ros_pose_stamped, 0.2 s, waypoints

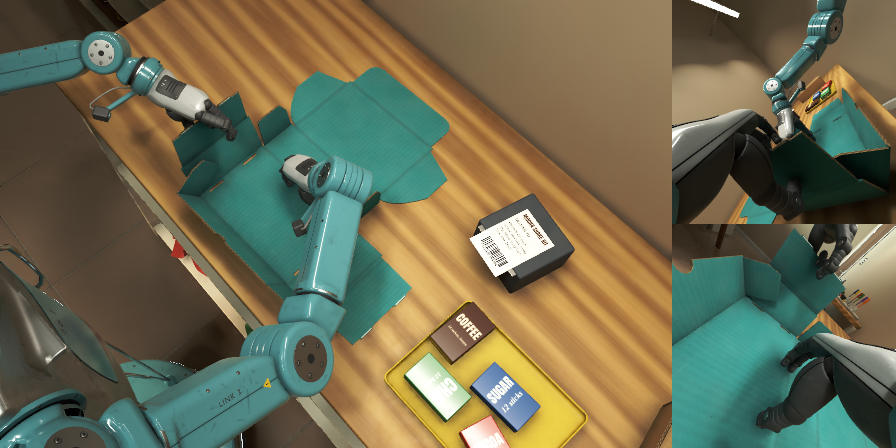R 559 -18 796, 1 1 -100, 18 98 1, 72, tips 15 1 124, 20 88 125, 4 88 125. L 503 127 893, 19 -45 -88, -30 82 -48, 40, tips 13 -9 111, 15 -81 112, 6 -47 71. Base. Camera 217 -461 1858, 29 31 -90, 71 -71 -2
right_pose: {position: {x: 0.5588, y: -0.0182, z: 0.7965}, orientation: {x: 0.091, y: 0.996, z: 0.003, w: 0.007}}
right_gripper: {position: 0.0722}
right_thumb: {thumb_x: 0.0146, thumb_y: 0.0009, thumb_z: 0.1241}
right_index: {index_x: 0.0204, index_y: 0.0881, index_z: 0.1250}
right_middle: {middle_x: 0.0036, middle_y: 0.0881, middle_z: 0.1246}
left_pose: {position: {x: 0.5025, y: 0.1270, z: 0.8928}, orientation: {x: -0.172, y: 0.953, z: -0.244, w: 0.056}}
left_gripper: {position: 0.0395}
left_thumb: {thumb_x: 0.0131, thumb_y: -0.0095, thumb_z: 0.1112}
left_index: {index_x: 0.0152, index_y: -0.0813, index_z: 0.1122}
left_middle: {middle_x: 0.0061, middle_y: -0.0468, middle_z: 0.0713}
base: {forward: 0.0000, left: 0.0000, turn_left: 0.000}

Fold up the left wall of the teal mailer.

right_pose: {position: {x: 0.5555, y: -0.0216, z: 0.7775}, orientation: {x: 0.089, y: 0.996, z: 0.001, w: -0.001}}
right_gripper: {position: 0.0683}
right_thumb: {thumb_x: 0.0153, thumb_y: 0.0062, thumb_z: 0.1239}
right_index: {index_x: 0.0211, index_y: 0.0883, index_z: 0.1252}
right_middle: {middle_x: 0.0037, middle_y: 0.0889, middle_z: 0.1248}
left_pose: {position: {x: 0.5021, y: 0.1251, z: 0.8534}, orientation: {x: -0.173, y: 0.943, z: -0.280, w: 0.052}}
left_gripper: {position: 0.0253}
left_thumb: {thumb_x: 0.0161, thumb_y: -0.0135, thumb_z: 0.1112}
left_index: {index_x: 0.0145, index_y: -0.0806, index_z: 0.1122}
left_middle: {middle_x: 0.0062, middle_y: -0.0429, middle_z: 0.0747}
base: {forward: 0.0000, left: -0.0003, turn_left: -0.001}
